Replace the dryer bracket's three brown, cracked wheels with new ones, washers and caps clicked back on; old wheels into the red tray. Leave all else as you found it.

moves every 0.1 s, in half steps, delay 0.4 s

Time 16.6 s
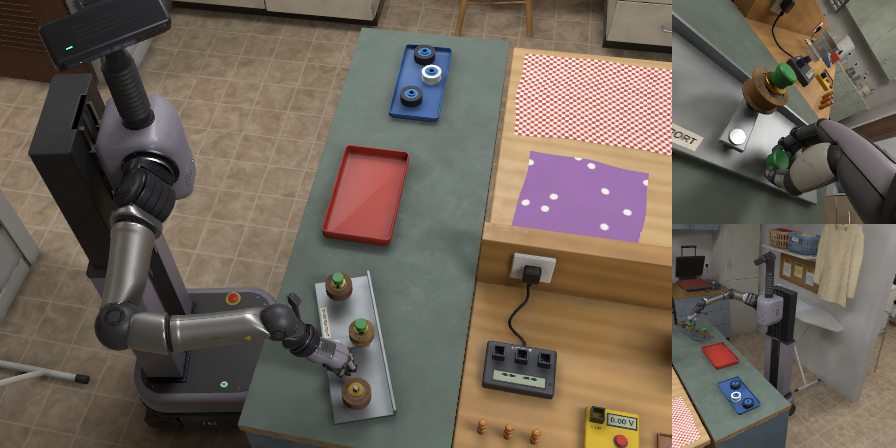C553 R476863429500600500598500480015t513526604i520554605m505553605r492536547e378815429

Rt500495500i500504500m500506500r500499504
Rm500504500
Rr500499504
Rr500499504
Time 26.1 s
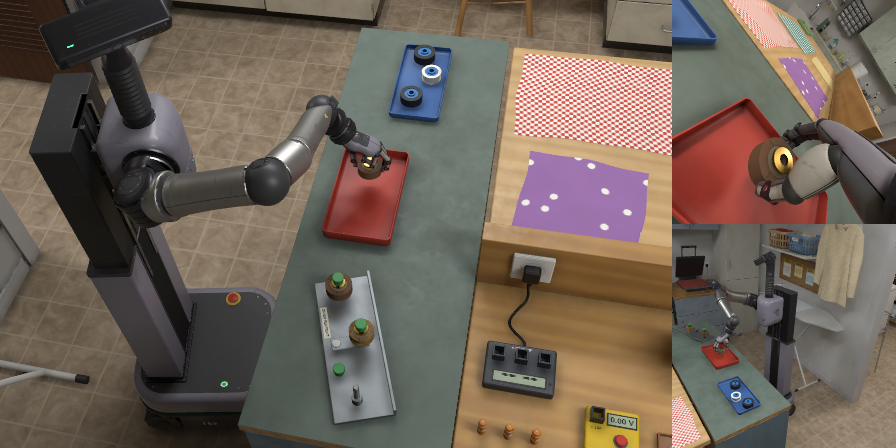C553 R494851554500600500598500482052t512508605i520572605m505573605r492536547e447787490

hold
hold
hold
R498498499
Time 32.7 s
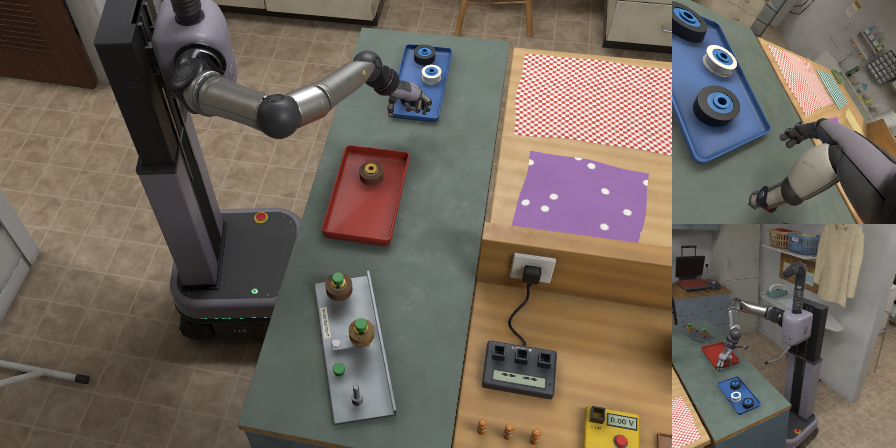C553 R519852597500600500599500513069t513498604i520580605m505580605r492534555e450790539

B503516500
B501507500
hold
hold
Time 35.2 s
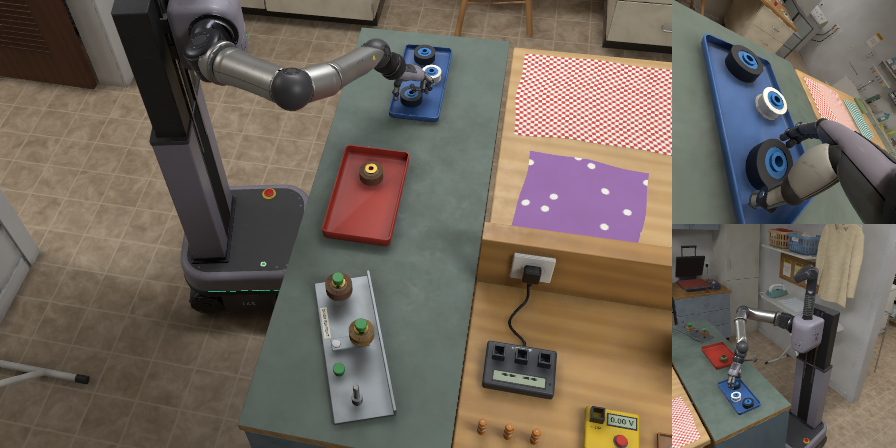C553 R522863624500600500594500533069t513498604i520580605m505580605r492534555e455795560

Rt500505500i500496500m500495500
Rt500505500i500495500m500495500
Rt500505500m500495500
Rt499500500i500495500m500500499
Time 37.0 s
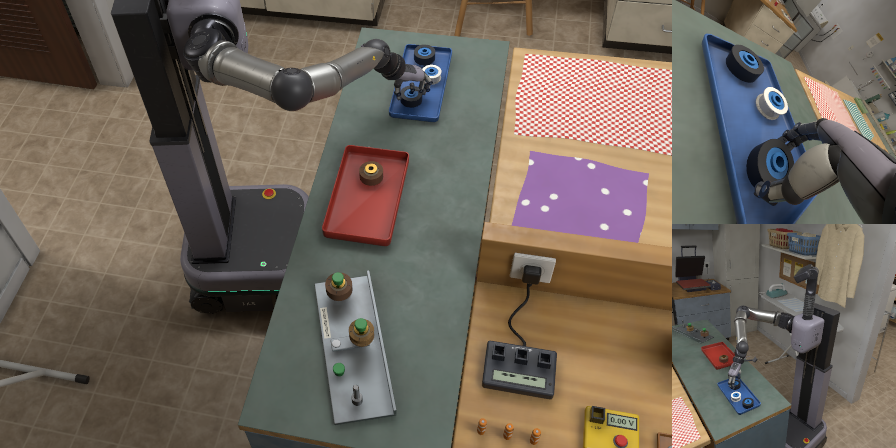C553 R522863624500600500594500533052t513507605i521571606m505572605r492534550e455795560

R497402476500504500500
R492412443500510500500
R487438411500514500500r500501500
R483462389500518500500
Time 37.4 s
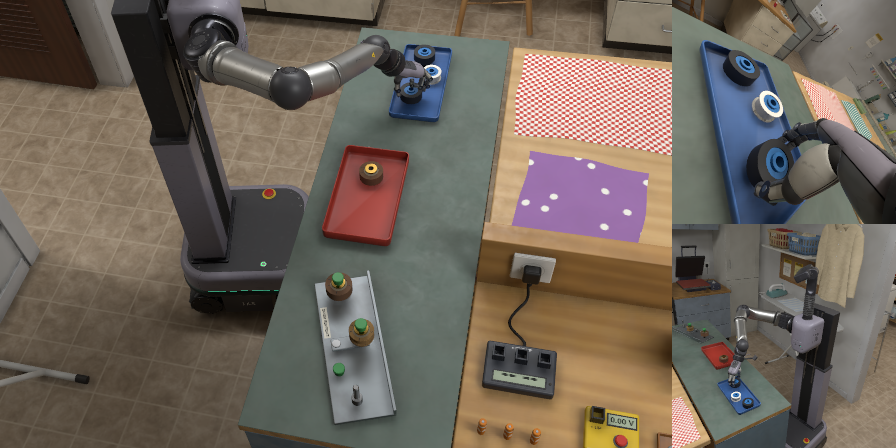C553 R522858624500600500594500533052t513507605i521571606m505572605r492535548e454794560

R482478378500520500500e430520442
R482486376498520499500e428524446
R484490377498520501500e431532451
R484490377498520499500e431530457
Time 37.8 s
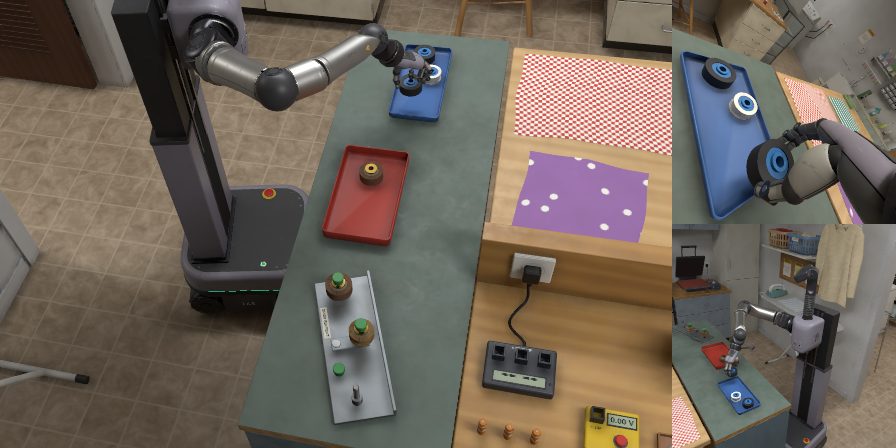C553 R521845614500600501596500528052t513507605i521571606m505572605r492536547e448789555

R484488377500522500500
R482488376500522500500
R482488376499522502500
R484488377499520502500
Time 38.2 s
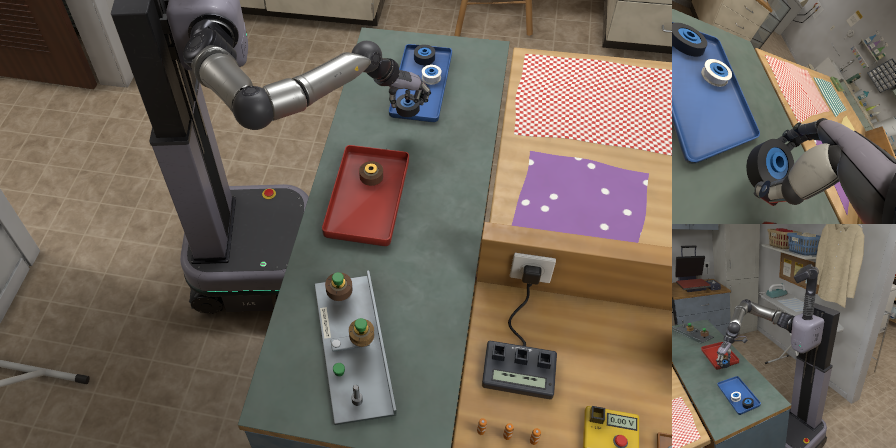C553 R518843593500600500599500517052t513507605i521571606m505572605r492536547e436793546

R484488377498520499500
R484488377498520499500
R484488377498520499500
R484488377500522500500
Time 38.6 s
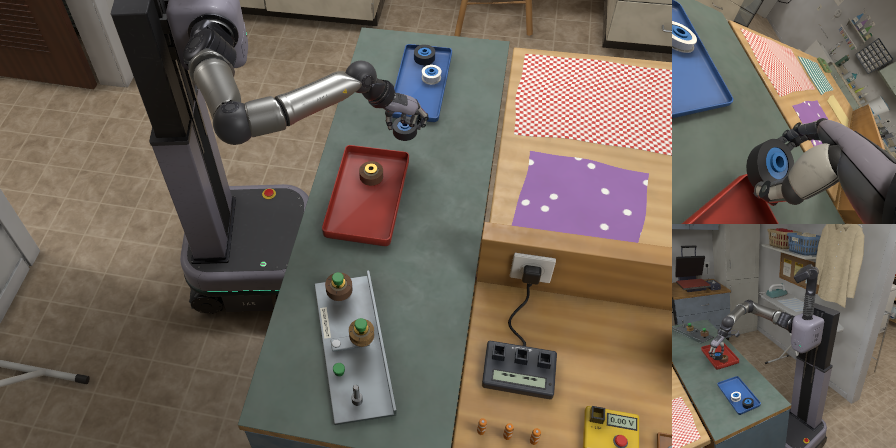C553 R516841572500600501600500504052t513507605i521571606m505572605r492536547e425798540

R484488377500522500500
R484488377500522500500
R484488378498520501500
R484490383498520499500
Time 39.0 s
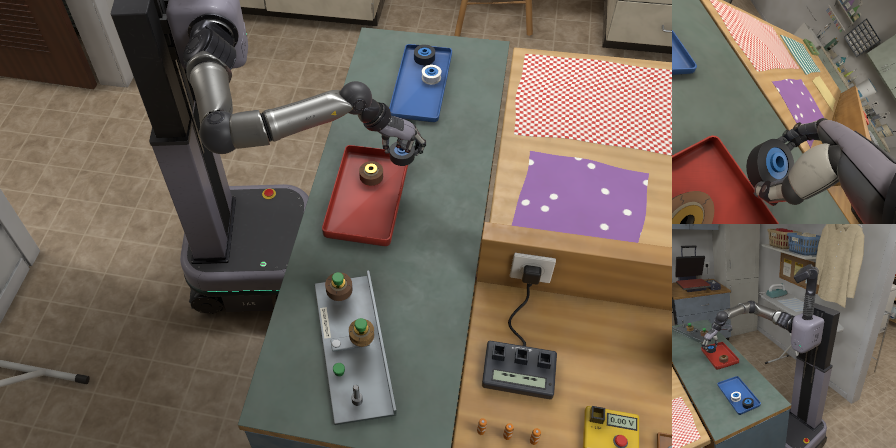C553 R513839552500600500600500493052t513507605i521571606m505572605r492536547e418801537

R486490398498516499500
R488492421500514500500
R492494450
hold
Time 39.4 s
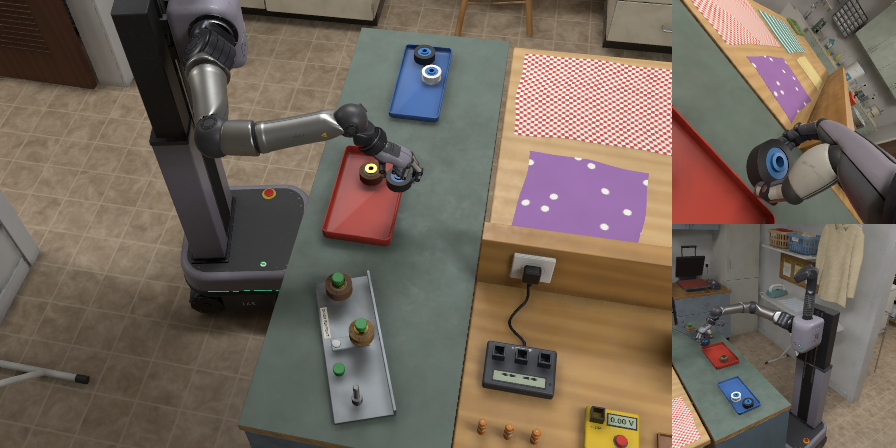C553 R511838533500600501598500482052t513507605i521571606m505572605r492536547e414804536

hold
Rt502515498i498493499
R499496502
hold
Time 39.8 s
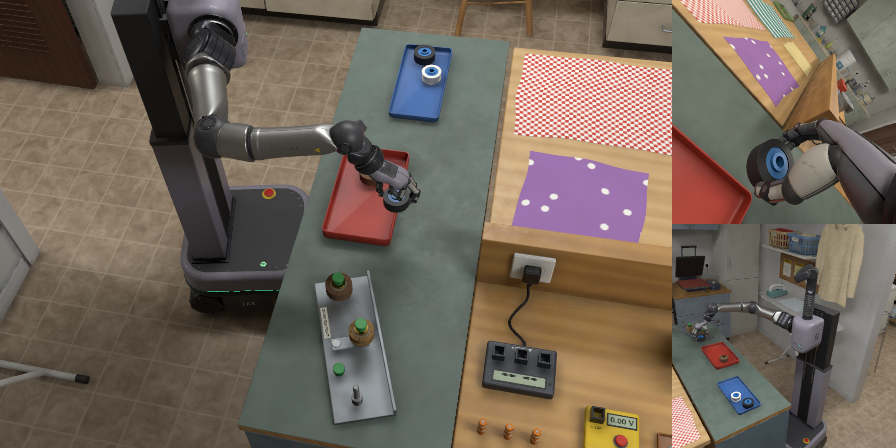C553 R509837518500600501597500474052t513507605i521571606m505572605r492536547e414804536

hold
B499495500
B497487500
B495477500
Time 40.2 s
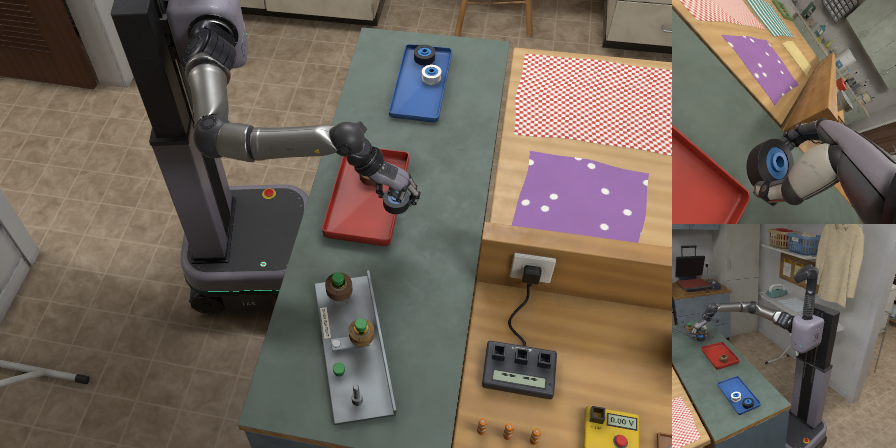C553 R509837517500600501597500474052t514507604i519572605m505572605r492536547e414804536

B493468501
B491459501
Rt500515499i500492500 B490452501
B488445500
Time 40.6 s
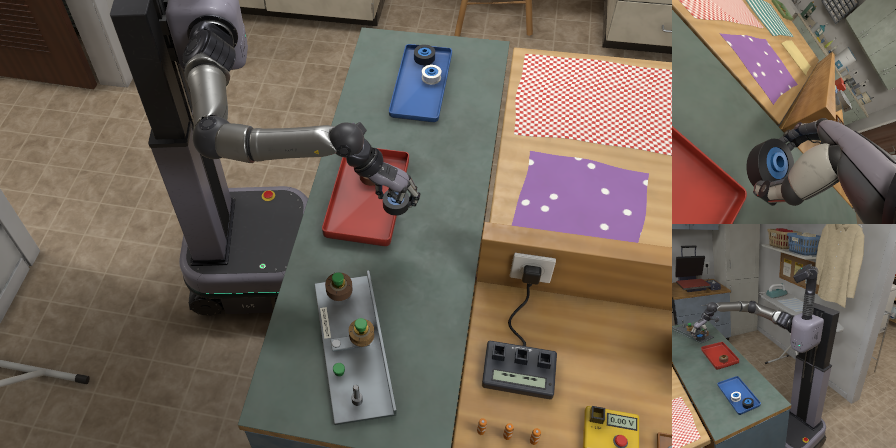C553 R509836516500600500597500474052t514507604i519572605m505572605r492536547e413803534

B487439501
B486434501
B485432501
B485430501
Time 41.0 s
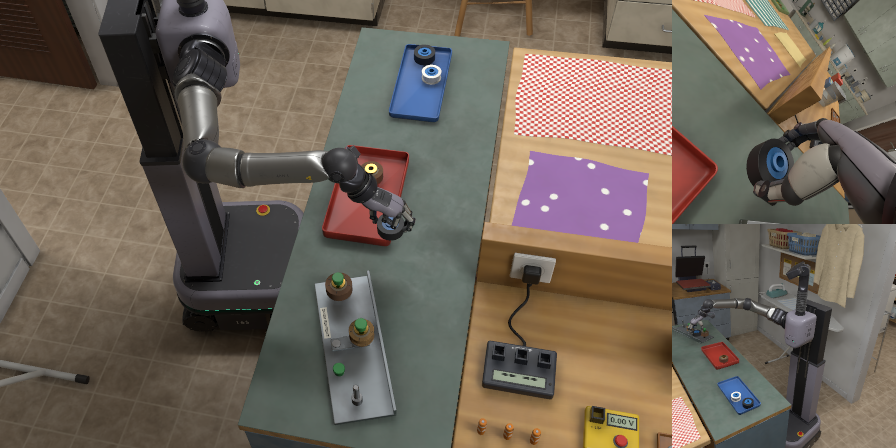C553 R505837500500600500597500474052t514507604i520572605m505572605r492536547e410803519

B485429501
B485429501
B485431501
Rt499515499i499493500 B486435501
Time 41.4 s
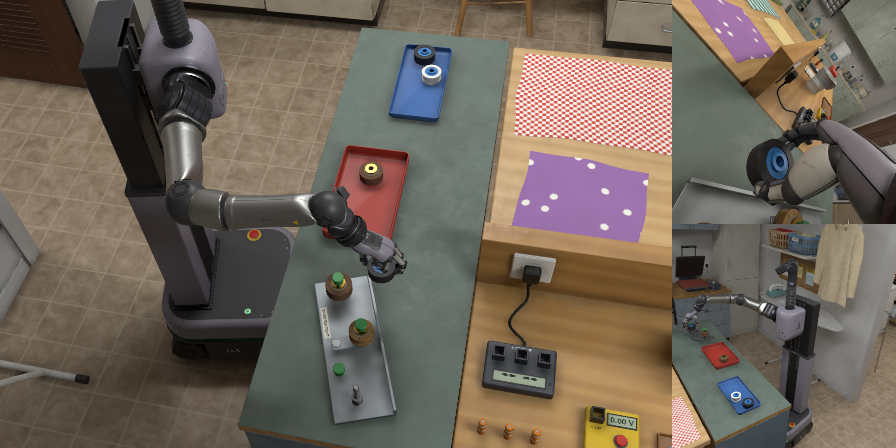C553 R499837470500600501597500474052t513507604i520571605m505572605r492536547e405803492

B487440501
B488446501
B490452500
B491460500
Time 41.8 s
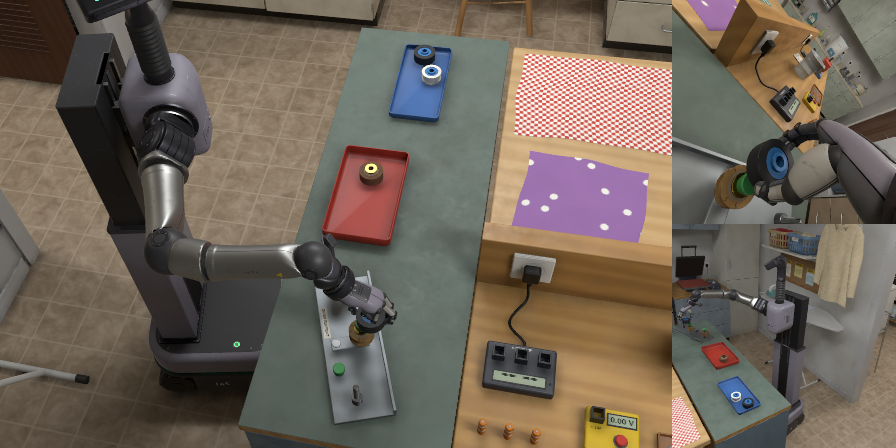C553 R493837441500600501597500475052t513507604i520571605m505572605r492536547e399803463

B493469500
B495478501
B498488500
hold
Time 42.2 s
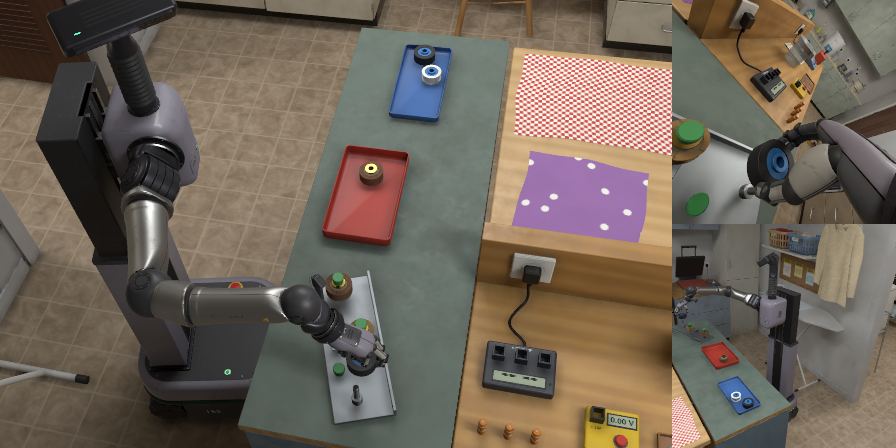C553 R489837419500600501597500475052t512507604i520571605m505572605r492536547e394803440

hold
Rt502515499
hold
hold
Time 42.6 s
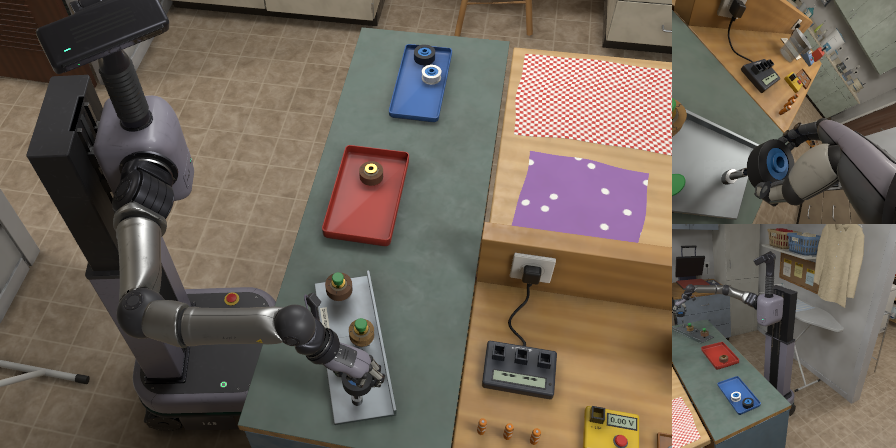C553 R487837411500600501597500475052t512507604i520571605m505572605r492536547e392803430

R498510506
R499522512
R497530512500502500500
R498528508
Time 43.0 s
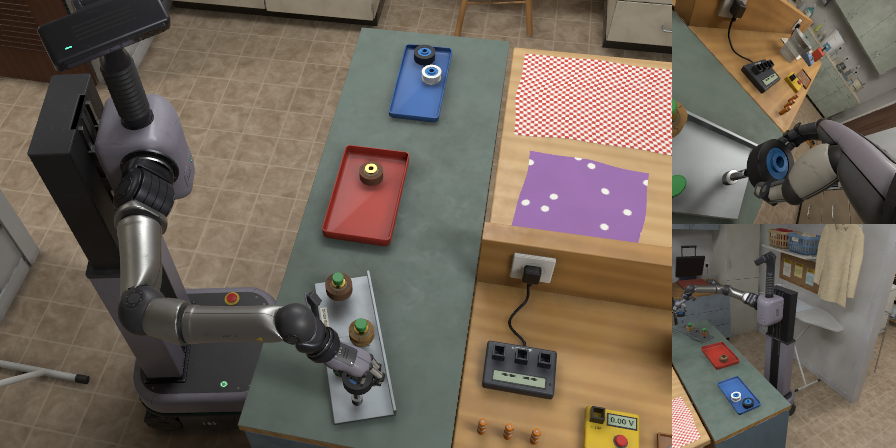C553 R488836412500600500597500475052t512507604i520571605m505572605r492536547e392803430

R498518506
hold
hold
hold
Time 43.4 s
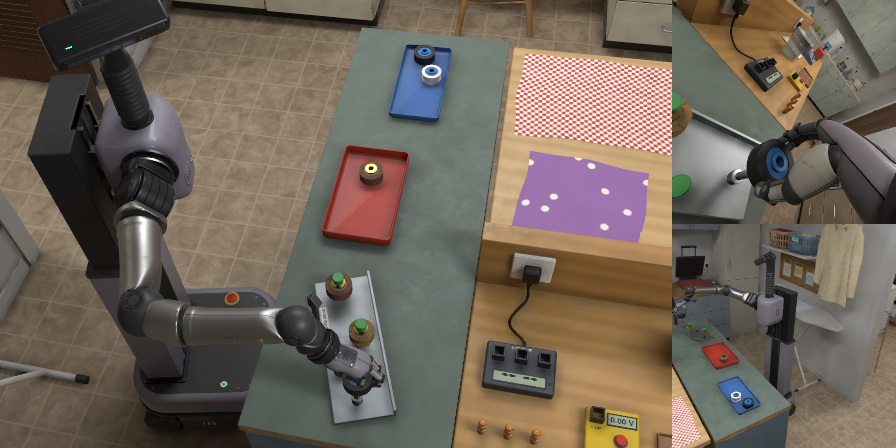C553 R487840413500600500597500474052t513507605i520571605m505572605r492536547e392804430

hold
R493506502
R491516502
R491522502
R493524502
R498528501
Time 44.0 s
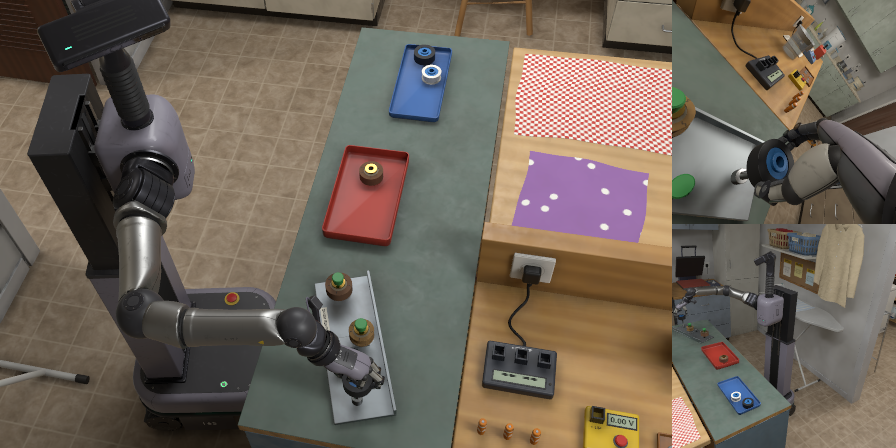C553 R487842413500600501597500474052t513507605i520571605m505572605r492536547e391805430

R499536502
R499544502
R499546502
R499540502
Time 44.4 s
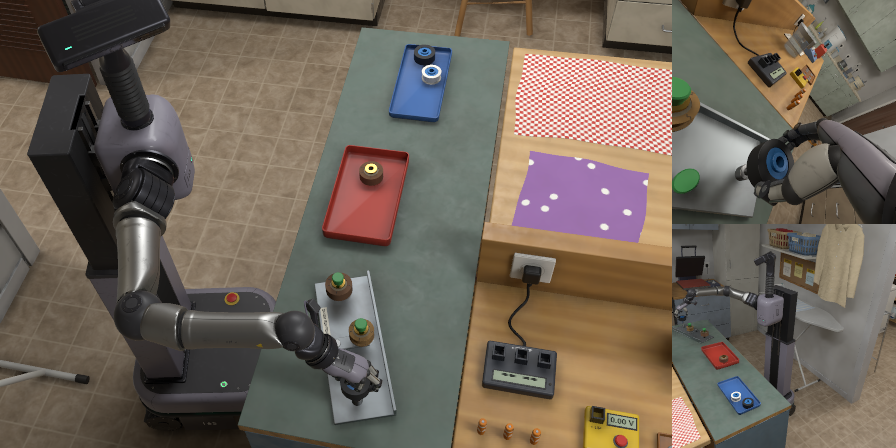C553 R486845413500600501597500474052t513507605i520571605m505572605r492536547e390806430

R499530502
R499516502
hold
hold
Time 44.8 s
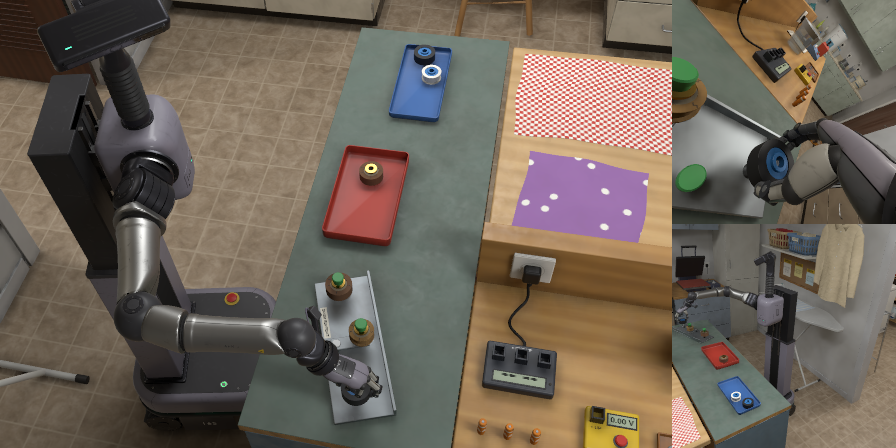C553 R486851413500600501597500474052t513507605i520571605m505572605r492536547e390807430

hold
Rt500511500i500495500m500494500
Rt500504500i500498500m500498500
Rt500499500i500501500m500501500
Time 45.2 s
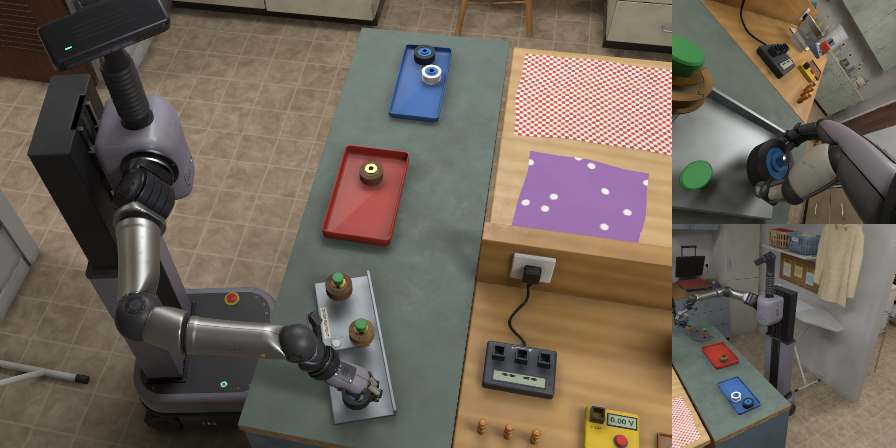C553 R486856413500600501597500474052t513507605i520571605m505572605r492536547e390807430

Rt500498500i500502500m500502500
Rt500497500i500503500m500503500
Rt500496500i500504500m500504500
hold
Rr500499504
hold
Rr500499504
Rr500499504
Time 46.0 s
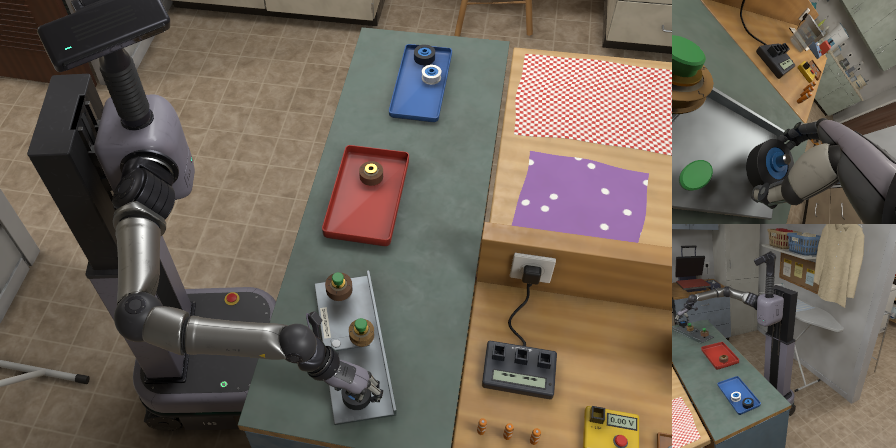C553 R486856413500600501597500474061t513503605i520576605m505576605r492536547e390807430

Rr500499504
hold
hold
Rr500500501
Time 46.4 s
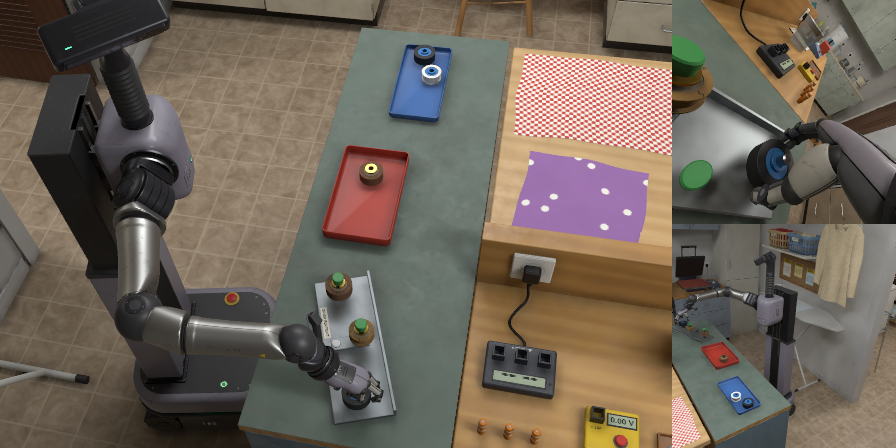C553 R486856413500600501597500474063t513501605i520577605m505577605r492535551e390807430

hold
R499498504
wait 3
R499480502
R501458502
R501424504
R501404511
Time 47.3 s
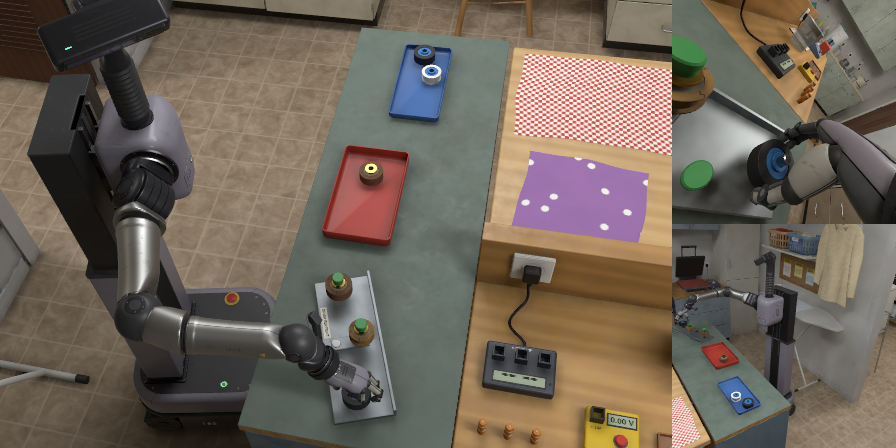C553 R486856413500600501597500474063t513501605i520577605m505577605r492534555e390808430

R502406536
R505424568t500503500i500496500m500496500
R506456600t500511500i500489500m500488500
R507482617t500511500i500489500m500488500
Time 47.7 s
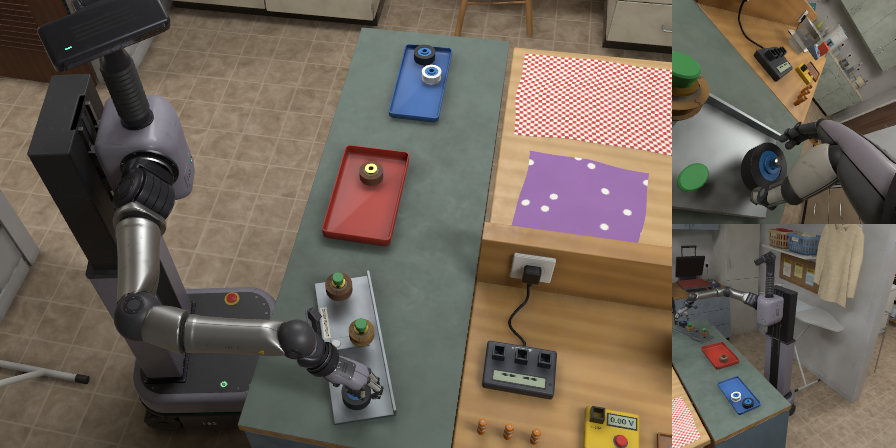C553 R486851413500600501597500474063t513501605i520577605m505577605r492534555e390807430

R509500619t500511500i500490500m500490500
R507508612t500503500
R507508590t500503500
R504504566t500499500
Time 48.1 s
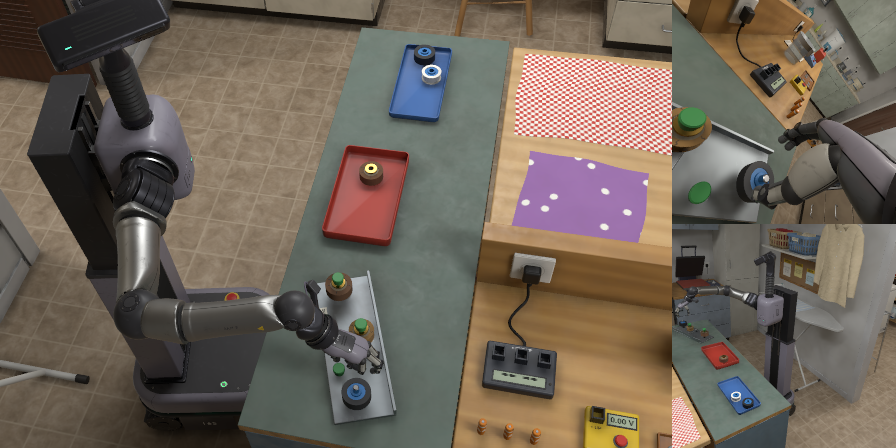C553 R487838422500600501597500474055t513505605i520572606m505573605r492534555e390805430

R501502538t500505499i499497499m500497499r500500499
R501500519t500502500i499500500m500499500r499500500
Ri500501500
Rm500501500
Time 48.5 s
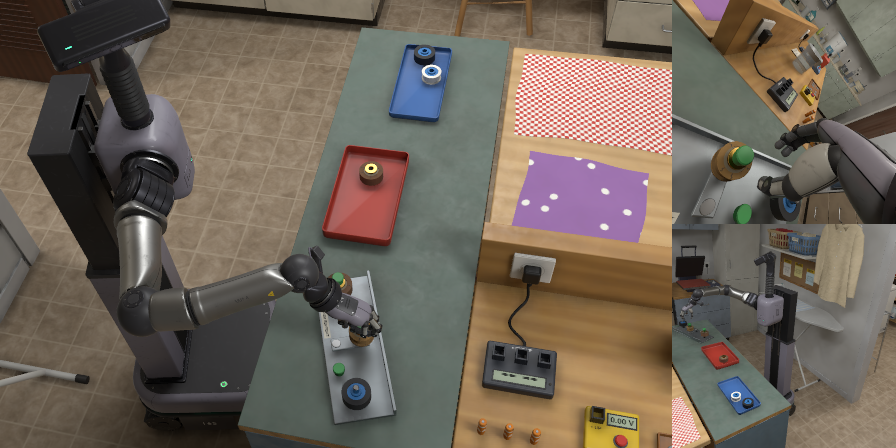C553 R488838440500600500597500474037t513514605i520563606m505563605r492534555e392803430

Rm500501500
Rr501500500
R499506504
R501520504
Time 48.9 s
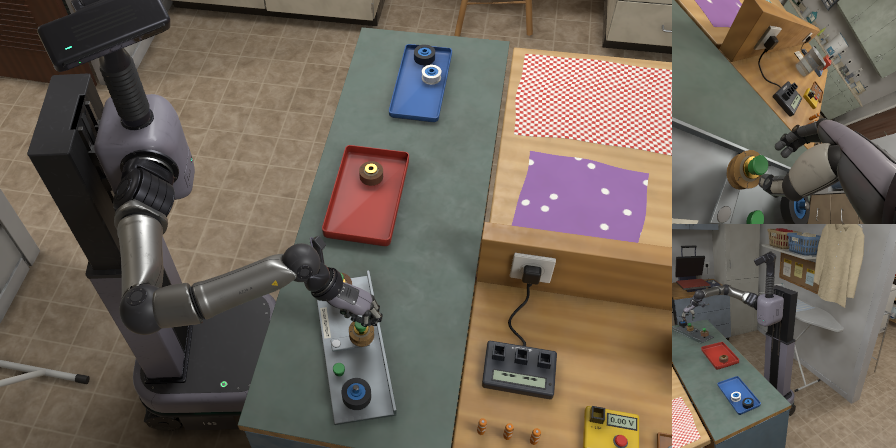C553 R489839445500600501597500474034t513516605i520562605m505562605r491534555e393802430

R500534506
R501544504
R499542504
R499534504
R499520502
hold
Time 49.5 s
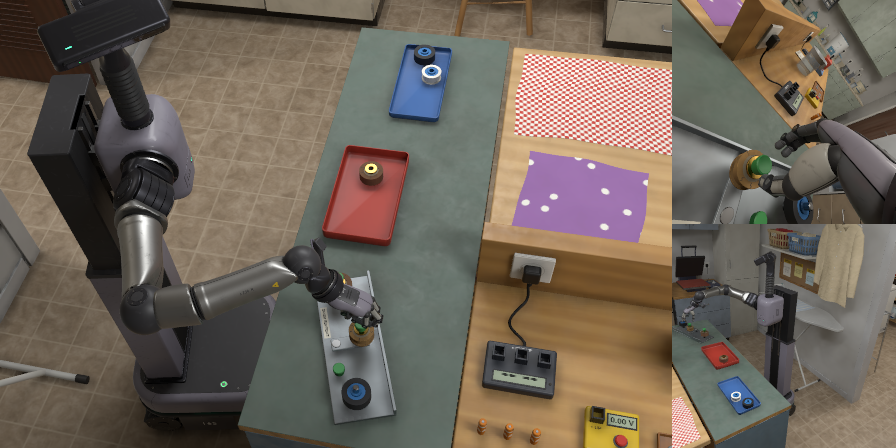C553 R489841445500600501597500474034t513516605i520563605m505563605r492534555e393803430

R499502502
hold
Rt500509500i500492500m500492500
Rt500503500i500499500m500499500
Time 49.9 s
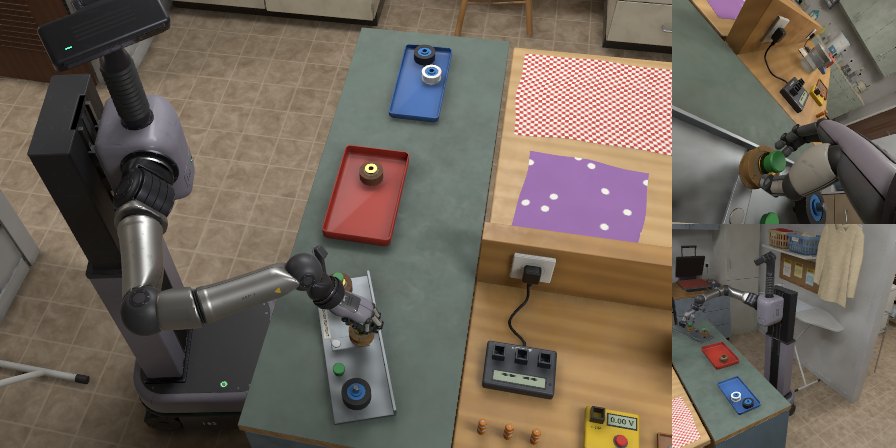C553 R489848445500600501597500474034t513516605i520563605m505563605r492534555e393804430

Rt500510498i499495499m500496499r500500499
Rt500505500i500494500m500495500r499500500
Ri500495500m500495500
Rt500497500i500496500m500496500r500500501
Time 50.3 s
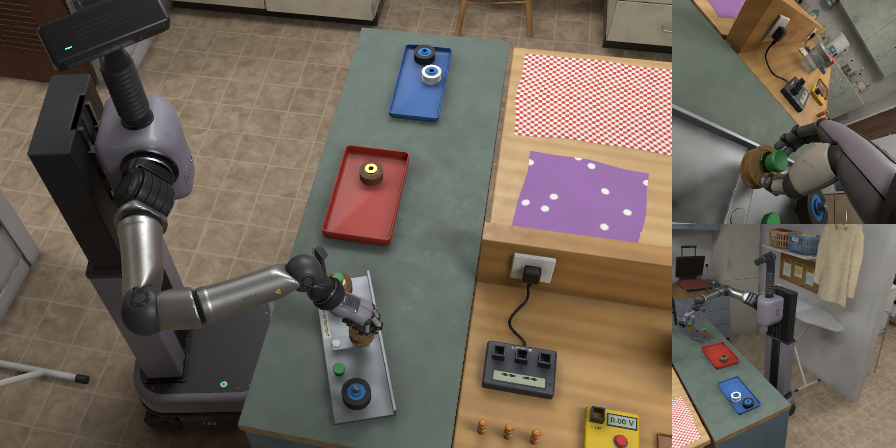C553 R489848445500600501597500474031t513517605i520561605m505561605r492534555e393804430

Rt500504498i500498499m500499499
Rt501513496i499495498m500495498r500500498
Rt502520493i499491497m499492496
Rt502520493i499491497m499491496
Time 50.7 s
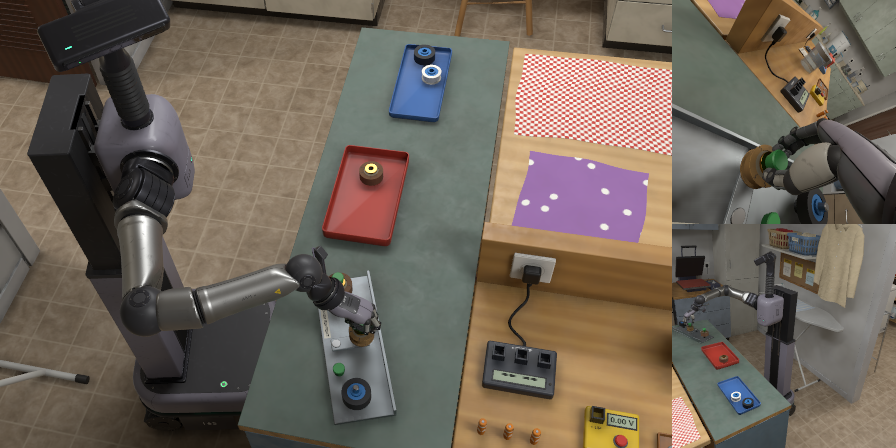C553 R489848445500600501597500474019t513524605i520556606m505556605r491534555e393804430

Rt501518494i499490497r500500498
Rm500492497r500500498
Rr500500498
Rr500500498
hold
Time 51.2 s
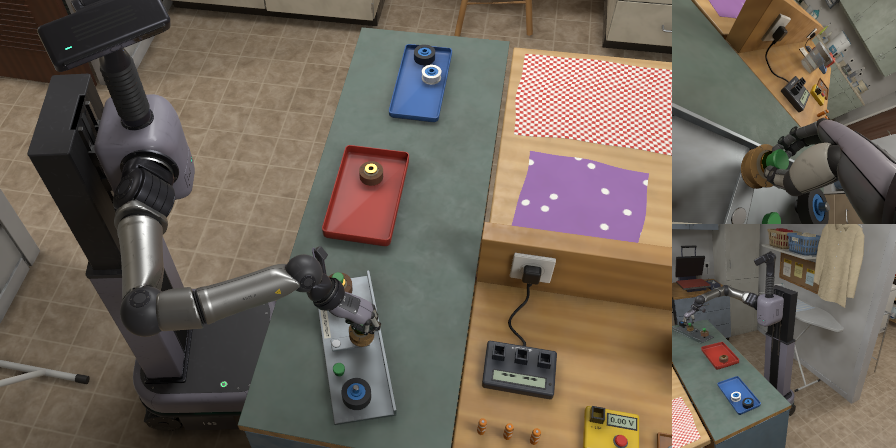C553 R489848445500600501597500474015t513526604i520553604m505553604r491534553e393804430

Rr500500498
hold
Rr500501498
hold
R499494502
Rr500501498
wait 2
R499490502
R499488502
R499484502
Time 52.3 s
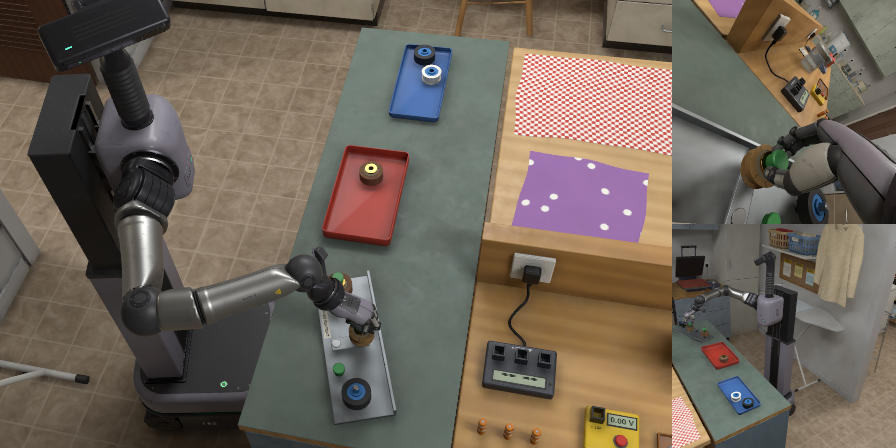C553 R489848445500600501597500474015t513526604i520553605m505553604r491535548e393804430

R498486501t501519493i498491497m500492497
R499492502
R499492502
R499490502t502517494
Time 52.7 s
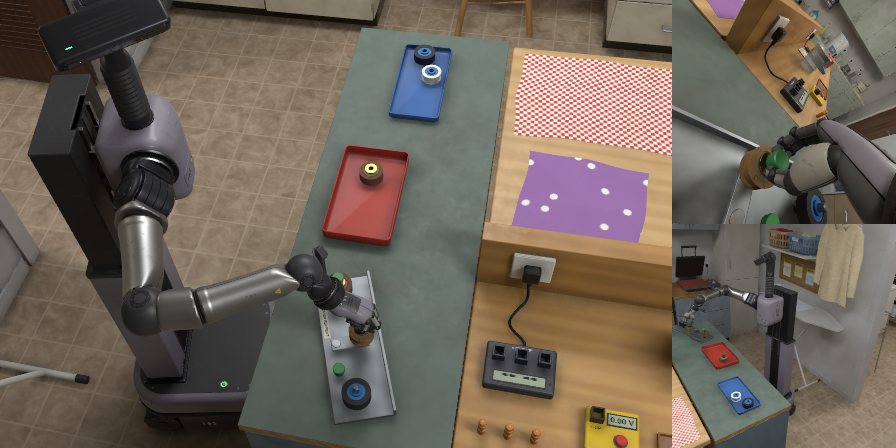C553 R489847445500600501597500474014t513526604i520553604m505553604r491536547e393804430

R499488502
R499480502
R496470505
R478466517498498499500
